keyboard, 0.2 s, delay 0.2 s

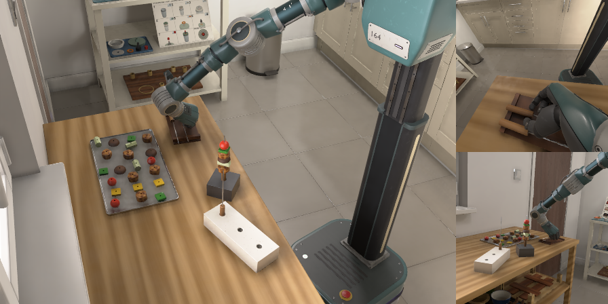R -145 1034 1462, -32 78 54, 94 22 25, 10, tips 15 29 124, 15 65 125, 6 43 75, -10 40 66, -22 39 60. Base. Camera 1820, 1 63 78, 100 -2 0

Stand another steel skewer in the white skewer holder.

> a1 x5 thumb 0 4 1 index 0 -4 1
